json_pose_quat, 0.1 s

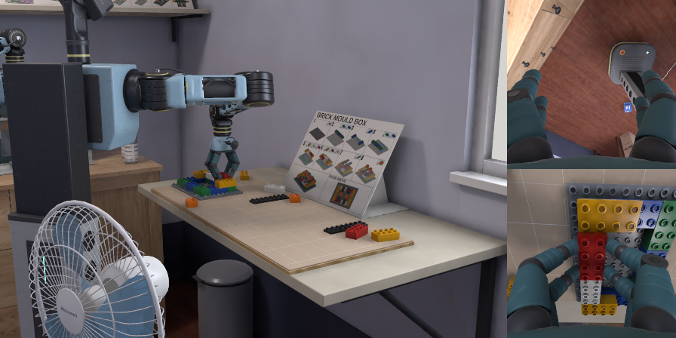R 418 -281 66, -1 1 -100, -79 61 1, 25, tips 19 -20 130, 19 21 131, -19 20 131, -19 -21 130. L 286 420 298, 0 0 -100, 0 -100 0, 112, tips 19 66 131, 19 -66 131, -19 -66 131, -19 66 131. Base. Camera -1366 -996 510, 92 31 -22, 32 -95 -1
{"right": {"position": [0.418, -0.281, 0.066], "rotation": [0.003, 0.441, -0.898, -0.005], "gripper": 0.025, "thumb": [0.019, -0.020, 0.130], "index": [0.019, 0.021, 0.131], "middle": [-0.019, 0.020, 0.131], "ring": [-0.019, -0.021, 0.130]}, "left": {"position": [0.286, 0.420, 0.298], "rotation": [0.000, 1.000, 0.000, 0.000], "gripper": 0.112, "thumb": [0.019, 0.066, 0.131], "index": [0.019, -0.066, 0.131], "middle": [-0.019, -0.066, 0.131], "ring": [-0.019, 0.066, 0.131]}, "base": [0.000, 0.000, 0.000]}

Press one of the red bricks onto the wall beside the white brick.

{"right": {"position": [0.418, -0.281, 0.061], "rotation": [0.002, 0.441, -0.898, -0.004], "gripper": 0.010, "thumb": [0.019, 0.005, 0.119], "index": [0.019, -0.015, 0.110], "middle": [-0.019, -0.017, 0.110], "ring": [-0.019, 0.014, 0.111]}}
